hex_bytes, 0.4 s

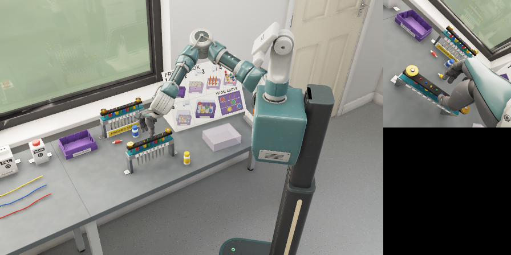R -178 985 1264, 0 100 0, -60 0 80, 34, tips 15 22 124, 24 71 126, 6 71 125, -10 40 66, -21 39 60. Base. Camera 1163, 0 61 80, 100 -1 0

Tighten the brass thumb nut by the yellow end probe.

5C37C18007FA7F44B7A3F800800800800800800800800800800800800800800800800800800
